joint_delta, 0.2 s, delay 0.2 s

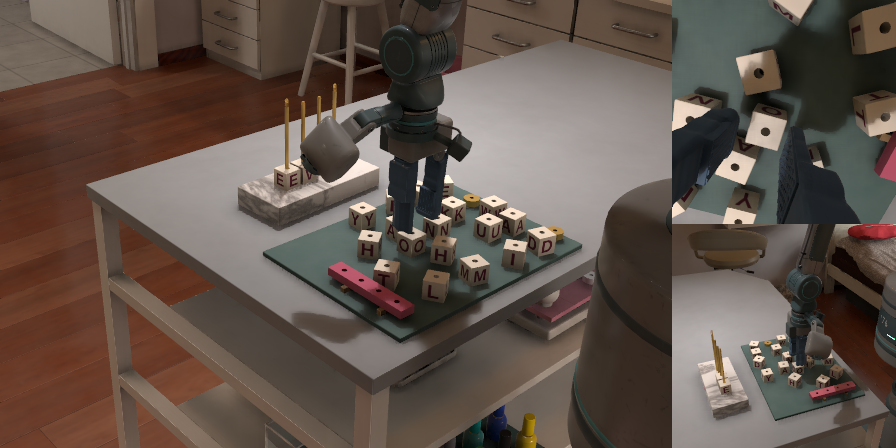R joints -7 47 117 -2 16 3, 485 47 63, 1 0 -100, -10 99 0, 36. Torso joints 220. Base. Camera -387 827 679, 70 -53 -47, -59 -81 2

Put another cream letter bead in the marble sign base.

R501542486499472495500 B500500500
